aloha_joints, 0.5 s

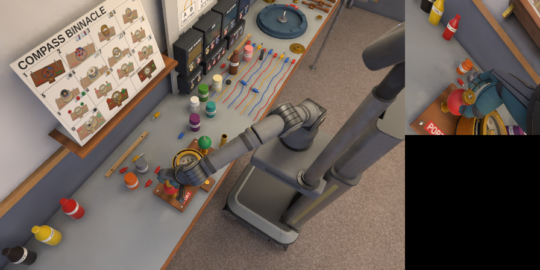R joints -78 46 -18 66 -24 54 76, 363 489 138, 0 0 -100, 100 6 0, 41, tips 12 12 104, 20 66 105, 5 66 105. Torso joints 526. Base. Camera 66 742 1069, 29 -45 -85, -83 -56 1
[-1.354, 0.805, -0.313, 1.159, -0.427, 0.940, 1.318, 0.51, 0.012, 0.012, 0.104, 0.020, 0.066, 0.105, 0.005, 0.066, 0.105, 0.526, 0.000, 0.000, 0.000]

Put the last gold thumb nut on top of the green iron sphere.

[-1.332, 0.583, -0.341, 1.439, -0.468, 0.824, 1.250, 0.50, 0.012, 0.012, 0.104, 0.020, 0.066, 0.105, 0.005, 0.067, 0.105, 0.526, 0.000, 0.000, 0.000]
